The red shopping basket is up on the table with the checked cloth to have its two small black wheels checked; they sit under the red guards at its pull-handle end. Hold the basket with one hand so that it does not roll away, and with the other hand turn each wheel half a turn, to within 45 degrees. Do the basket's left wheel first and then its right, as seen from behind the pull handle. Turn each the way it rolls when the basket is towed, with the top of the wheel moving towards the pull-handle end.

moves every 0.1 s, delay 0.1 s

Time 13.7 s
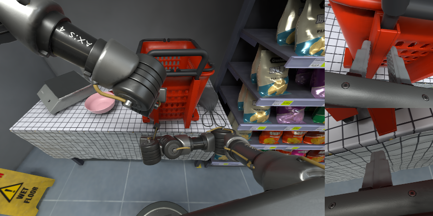C546 R490649341492567574600506505000e570618316 L490581353510554583599499489027e439499299

R555502497499483500500 L493497500500500500500
R557502500499484500500 L491498500
R556502502498486499500 L490498500501501500500e488499500
R557502505498486498500 L490498501e487499500
R555503507498486498500 L490497500500501499500e486499499
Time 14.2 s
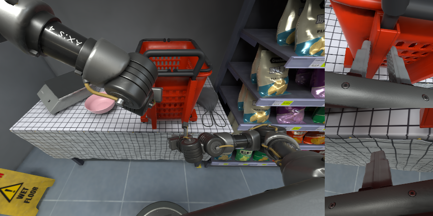C546 R518650341473569567595506532000e610605309 L486581354512554583599499487027e434500300

R555502512499487499500 L490497500e487499499
R552504516499488499500 L491497500e488500499
R549503522500489499500 L492498500500500499500e489500500
R545503530501490499500 L494498500e490500500
R540503536502491499500 L496498500501500498500e493500500
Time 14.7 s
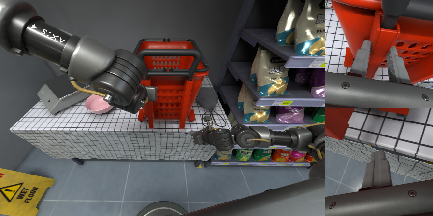C546 R542652350463570561587504549000e631589299 L482581355513555583599499485027e429500300

R531501541502491500500 Le495500499
R522498545502491501500 L499497499500500497500
R511497542502491502500
R503496538502491502500 L500498498500500497500
R498496528502493501500
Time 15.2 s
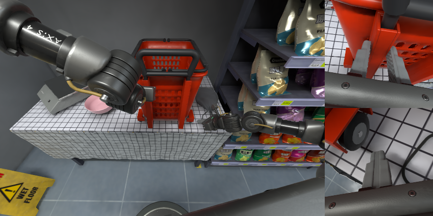C546 R554652370453568556578503562000e636581297 L481581355513554583599498485027e427500300

R496496520501495501500
R497498510
R499498504500499500500
hold
R499499499 L501497499499500496500
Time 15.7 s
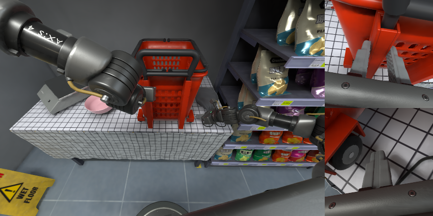C546 R553651378448567554574504567000e633581301 L481581355513554583599498485027e427500300

hold
hold
L500499498
R497500500
R491502500500499500500 L500498498499501497500
R485503501
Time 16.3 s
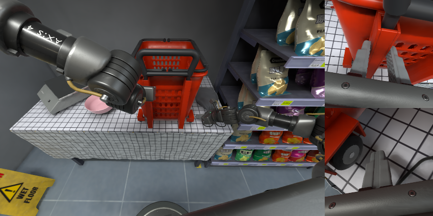C546 R552651378448567554574504567000e632582302 L481581355514554583599497486027e426501300

R483503501500499500500 L501498498
R484500501 L501498498499501496500
R490498501
R494493500
R495488499 L502498497499501496500
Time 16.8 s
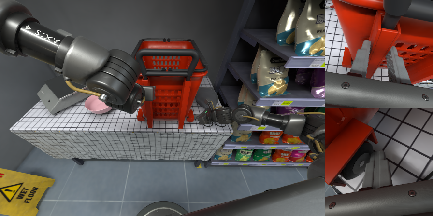C546 R546652379448567553574503567000e629584305 L481580355514554583599496486027e426501300

R495484495
R496484491 L503499498
R496488487 L503499498499501496500
R497492484
R496498482
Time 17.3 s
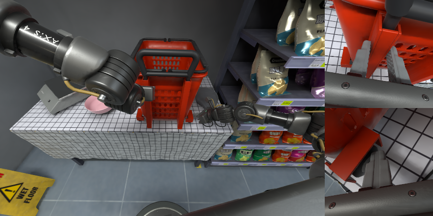C546 R546646375449567554574503567000e632581303 L481580355515553583599495486027e425501300

R496504482 L503498499498501495500
R496510485
R497515489
R498515494 L502498499499500495500
R500512497 L502498499
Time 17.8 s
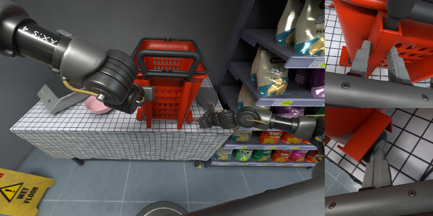C546 R545650369448567553574503567000e633583301 L481581355516553583599494485028e424501301

R505505499 L502498499499500495500
R511498498
R517489496
R520479495500502500500
R518475495500503500500
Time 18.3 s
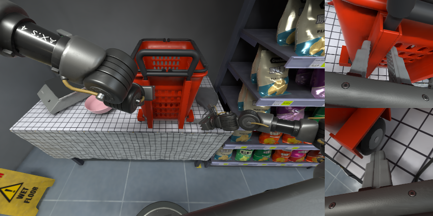C546 R550650368448567553574504568000e636580297 L482581355516554582599492486027e424502300

R513479496
R507487497500501500500
hold
R501498499
L501497498501502498500
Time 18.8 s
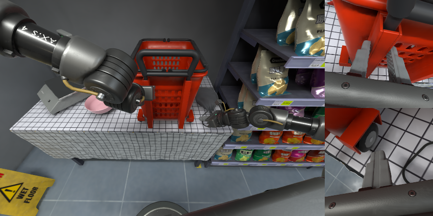C546 R554642366450567555576504565000e639576294 L482581355516554582599492486027e424502301

hold
hold
R503494497500500500540 L501499497502502498500
R508487494500500500540 L501501496
R515476490500500500540 L501504494503502498500e509502501
R520470486500500500540 L501507493504502498500e514503502
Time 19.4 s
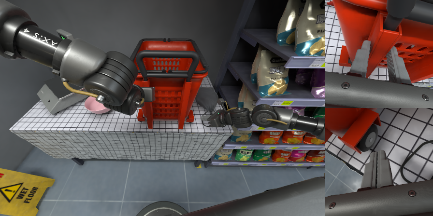C546 R557638364450567555576504565015e642572291 L482582354517553583599492485027e425502301

R522468486500500500540 L501508492504501498500e515506503
R519473487500500500540 L501508492504501498500e514509504
R512481492500500500540 L500505494e510507502
R505491495500500500540 L500502496e506505501
R502497499500500500538 Le501504502
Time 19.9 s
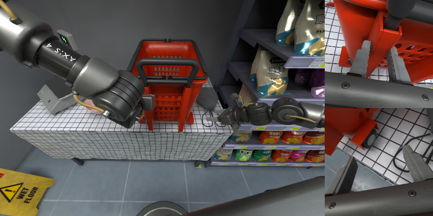C546 R565627360450567555576504565087e647563284 L482586352517549586599492485027e431503302

L500502499500501501524
R500500500
hold
L500502500500500499500
hold
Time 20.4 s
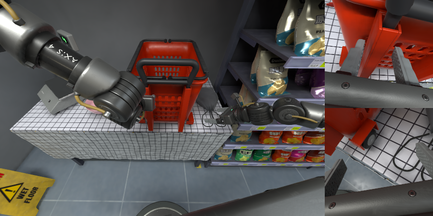C546 R565627360450567555576504565110e647563284 L482587352517549586599493485051e432504303

hold
L500499498500501500507
R500499500 L499497495500503500500
L497494490501506500540
L491490482501510500540
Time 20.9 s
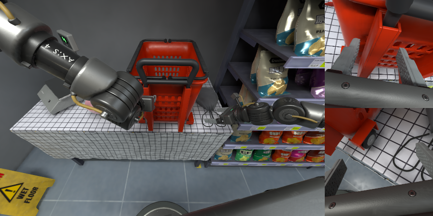C546 R565627360450567555576504565110e647563284 L481586350520549585598493481072e428503302

L486486474500514500538
L478484471500515500500
L474484472500514500500
L479489480500510500500
L488494488500506500500
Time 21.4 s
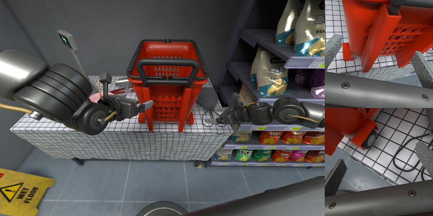C546 R565626360450567555576504565110e648563284 L472579338538548579592493461110e396507296

L497497495500503500500
hold
L500500500
hold
hold
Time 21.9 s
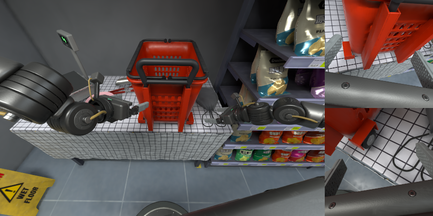C546 R565627360450567555576504565110e647563284 L471578337540548578591493458110e390509294

hold
hold
R500501501 L500501501
hold
hold
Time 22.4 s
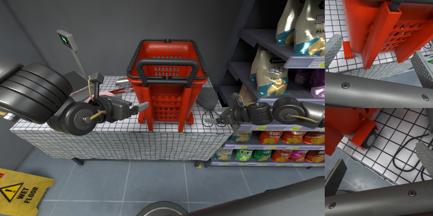C546 R565627360450567555576504565110e647563284 L471579337540548578591493458110e390510295

hold
L500500500
hold
hold
hold
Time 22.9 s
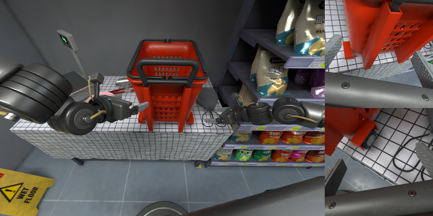C546 R565627360450567555576504565110e647563284 L470579337540548578591493458110e390510295

hold
hold
hold
hold
hold
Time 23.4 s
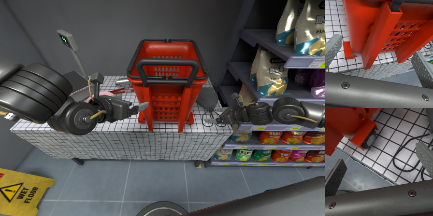C546 R565627360450567555576504565110e647563284 L470579337540548578591493458110e390510295

done
